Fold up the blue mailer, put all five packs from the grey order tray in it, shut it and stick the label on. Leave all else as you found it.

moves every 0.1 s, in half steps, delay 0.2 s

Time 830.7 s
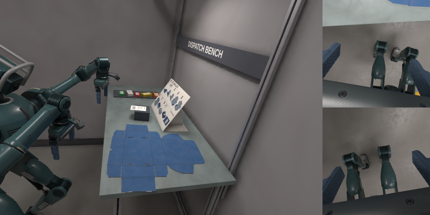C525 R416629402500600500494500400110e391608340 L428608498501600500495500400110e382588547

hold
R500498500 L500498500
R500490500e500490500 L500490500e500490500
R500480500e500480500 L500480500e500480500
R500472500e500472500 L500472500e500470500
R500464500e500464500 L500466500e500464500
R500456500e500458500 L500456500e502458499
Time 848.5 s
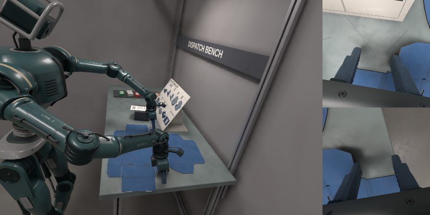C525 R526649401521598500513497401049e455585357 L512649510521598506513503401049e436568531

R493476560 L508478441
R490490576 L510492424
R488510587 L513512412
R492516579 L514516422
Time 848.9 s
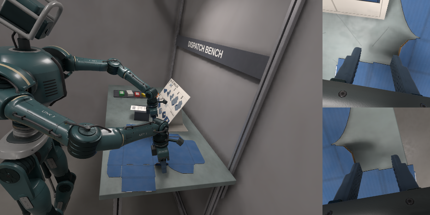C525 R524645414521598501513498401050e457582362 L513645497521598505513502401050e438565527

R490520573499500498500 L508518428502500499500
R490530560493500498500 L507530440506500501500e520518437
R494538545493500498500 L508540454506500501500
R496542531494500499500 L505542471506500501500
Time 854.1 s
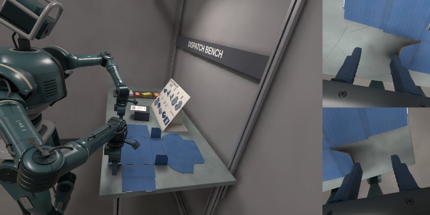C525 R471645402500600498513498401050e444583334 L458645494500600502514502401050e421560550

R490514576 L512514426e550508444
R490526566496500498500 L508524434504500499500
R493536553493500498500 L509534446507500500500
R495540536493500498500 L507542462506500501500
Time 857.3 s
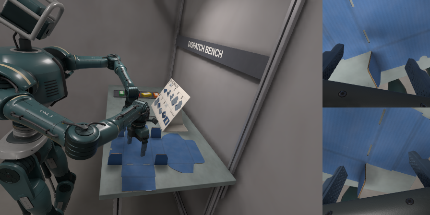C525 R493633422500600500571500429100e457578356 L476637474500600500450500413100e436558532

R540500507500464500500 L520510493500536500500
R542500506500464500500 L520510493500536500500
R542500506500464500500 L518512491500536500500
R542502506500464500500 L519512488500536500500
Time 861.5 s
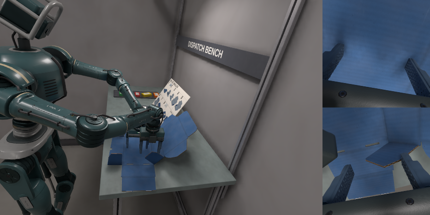C525 R503638424501600501599499513076e459578363 L490658456501600500401501487099e444575508

R471526495
R485520496
R499502498
R506484501
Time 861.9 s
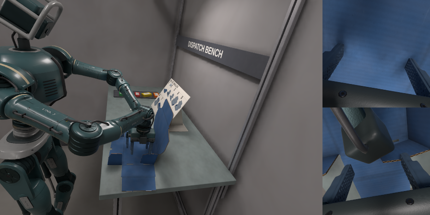C525 R496640423501600501599499513076e457579359 L490658456501600500401501487099e444576508

R508462501
R504452499
R504468499
hold
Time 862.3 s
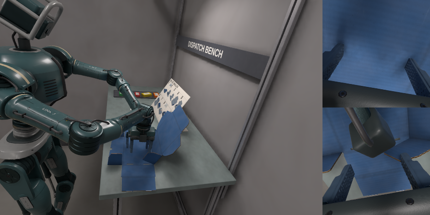C525 R496633423499600500599501513076e458576359 L490658456501600500401501487099e444575508

hold
hold
hold
hold
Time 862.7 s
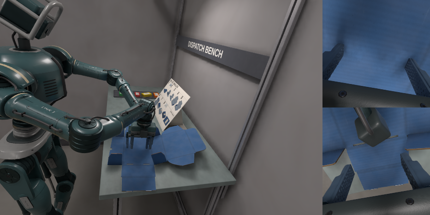C525 R496631423499600500599501513076e458576359 L490658456501600500401501487099e444575508

R503504500
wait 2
R504504499
hold
R499504498498500501460
R472504496500500500460
R444506492500500500460e491498464
R423506488500500500460
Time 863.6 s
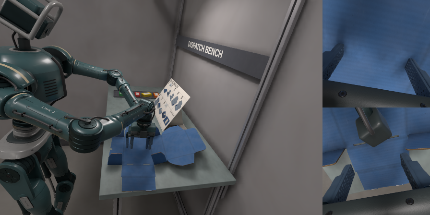C525 R493632422499600500599501513062e457576357 L490658456501600500401501487099e444575508

R413504488500500500460
R406506489500500500460
R405506487500500500465
R408512487
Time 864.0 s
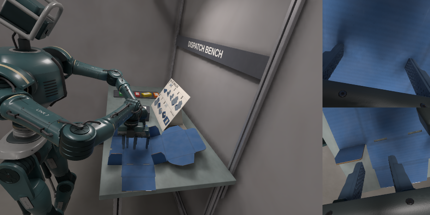C525 R474632420500600500599500513026e454577348 L490658456501600500401501487099e444576508

R413522488501500502500
R438546492
R465570494
R486570498e491526502
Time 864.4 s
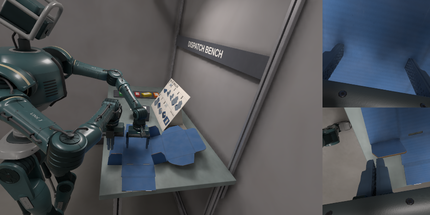C525 R456637418500600500599499513000e450581343 L490658456501600500401501487099e444576508

R497556500
R517530502
R531506504
R536484505498500504500
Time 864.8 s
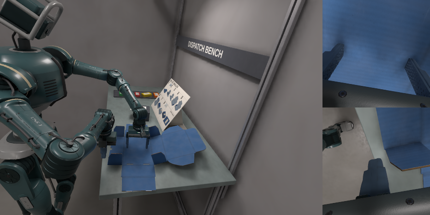C525 R454649417500600500599500513000e449586343 L490658456501600500401501487099e444576508

R534472505499500508500
R544468505499500508500
R555470506499500508500
R564476509499500508500
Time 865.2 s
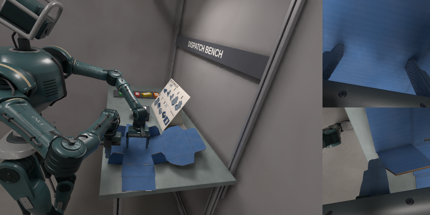C525 R460644418495600499599505513000e451583345 L490658456501600500401501487099e444576508

R567486509499500506500
R570498510
R569510508500502500500
R558520506
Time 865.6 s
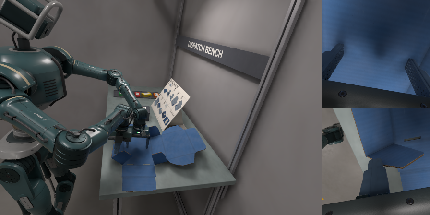C525 R473638420490599499599511513000e454580350 L490658456501600500401501486099e444576508

R546526505500500500500
R532528503
R520530500 L497524502
R509536498 L496502508
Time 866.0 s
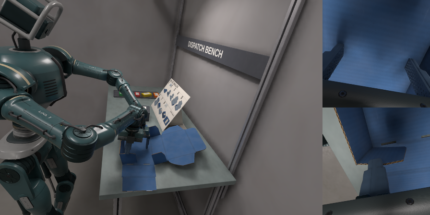C525 R482640421490599499599510513000e456581355 L490658456501600499401501486099e444576508

R500540497 L495472516e500472523
R490536497 L497434522e498450534
R489536496 L501410524e496446538
Re498508501 L513414533e492450536
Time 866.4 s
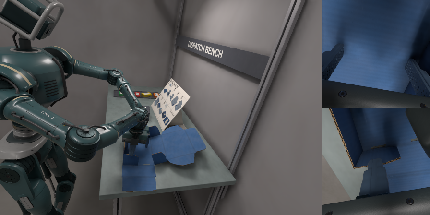C525 R486642422491600499599509513000e456581356 L489652459500600500401500487100e444570512

L525428543
L544452557
L559476568
L567490572
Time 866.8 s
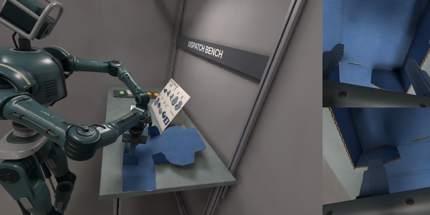C525 R486642422492600499599508513000e456580356 L494636468500600500401500487100e442562519

L566498570
L558514559
L544532545501500502500
L525544523
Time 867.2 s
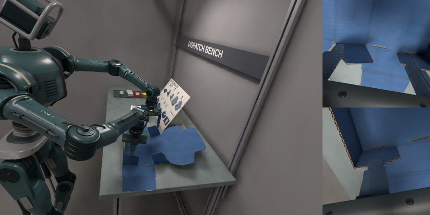C525 R486642422491600499599509513000e456580356 L507635483500600499401500487100e443565517

L510542507501500502500
L503526500
L502510499
L502502499500500500500
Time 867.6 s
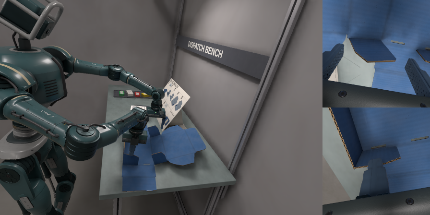C525 R485642422491600499599509513000e456580356 L510642486498600500401498487100e443570513

hold
L503502500
hold
L504504502500500500476
L505506504500498500500
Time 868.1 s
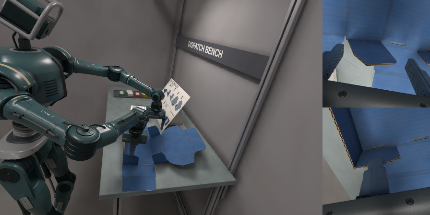C525 R485642422491600499599509513000e456580356 L510642486498600500401498487100e443570513

L495502504e498492511
L474490499e492478536
L458482497e486470551
L448486494
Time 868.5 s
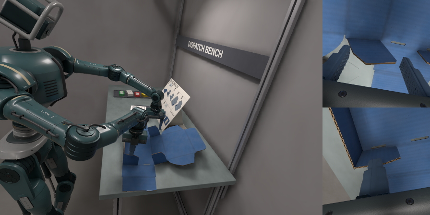C525 R485642422491600499599509513000e456580356 L508642487499600500401499486076e443568517

L444494492
L442504489
L446512491
L451518492
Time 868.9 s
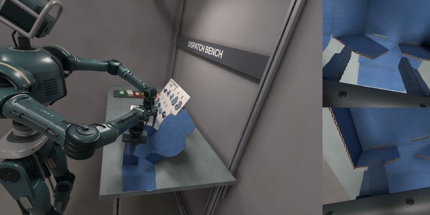C525 R485642422491600499599509513000e456580356 L494639485500600500401500486076e438563528

L462524493
L474528495
L483528498e502504499
L493528498e504506495
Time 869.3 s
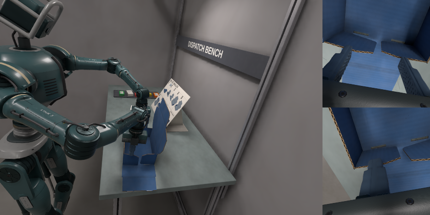C525 R485642422492600499599508513000e456580356 L488641484500600500401500486075e436564532

L500526497
hold
hold
R494506495500504497500 L502526499499500506497
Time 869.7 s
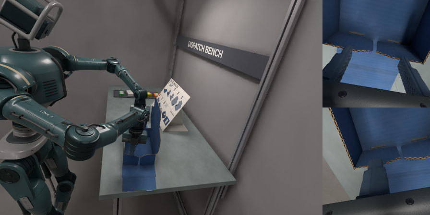C525 R485642422492600499599508513000e456580356 L487642483500600500401500486074e436563532

R498480491500510490500
R510468480500522487500
R521470471500530490500
R527488462499534496500
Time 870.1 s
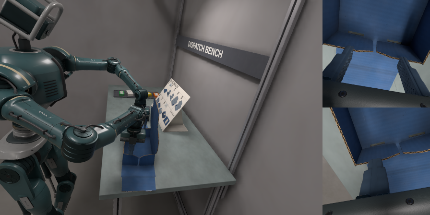C525 R485638419498600500600502504000e455579352 L487642483500600499401500486072e436563532

R527500459500536500500 L502526499501500502500
R525508456500538500500 L502526499500500497500
R523508457500538500500 L502526499501500494500
R523510460500536500500 L502526499501500494500
